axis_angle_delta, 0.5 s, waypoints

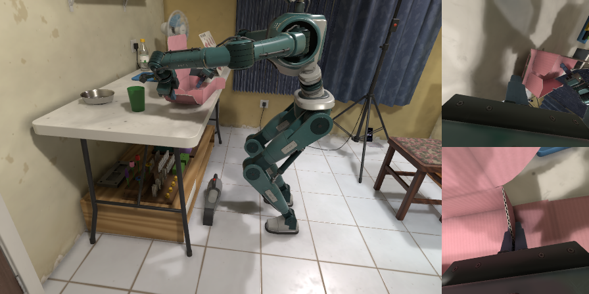R 513 -151 760, 52 0 -86, -2 -100 -1, 2. L 534 275 818, -3 -62 -78, -4 -78 62, 0. Base. Camera 202 1324 1153, 10 -88 -47, -99 -13 4

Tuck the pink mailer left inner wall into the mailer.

right position: 0.0 0.0 0.0; rotation: -0.77 -0.57 0.28 0.3; gripper: 0.0
left position: -0.4 -4.9 3.3; rotation: -0.06 -0.99 0.09 0.3; gripper: 4.0
base: 0.0 0.0 0.0
